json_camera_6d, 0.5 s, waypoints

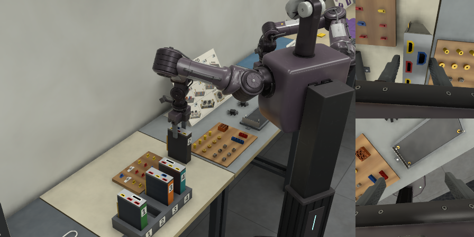R 428 -174 2121, 0 85 53, 91 -23 36, 110. L 8 61 1913, 0 85 53, 60 -43 68, 54. Base. Camera 1221, 0 -85 -53
{"right": {"position": [0.428, -0.174, 2.121], "rotation": [-0.424, -0.481, 0.767, 0.905, -0.226, 0.359], "gripper": 0.110}, "left": {"position": [0.008, 0.061, 1.913], "rotation": [-0.804, -0.316, 0.505, 0.595, -0.426, 0.681], "gripper": 0.054}, "base": [0.000, 0.000, 0.000]}

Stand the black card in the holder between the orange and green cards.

{"right": {"position": [0.428, -0.174, 2.121], "rotation": [-0.424, -0.482, 0.767, 0.906, -0.226, 0.359], "gripper": 0.110}, "left": {"position": [0.008, 0.063, 1.914], "rotation": [-0.803, -0.315, 0.505, 0.595, -0.427, 0.681], "gripper": 0.030}, "base": [0.000, 0.000, 0.000]}
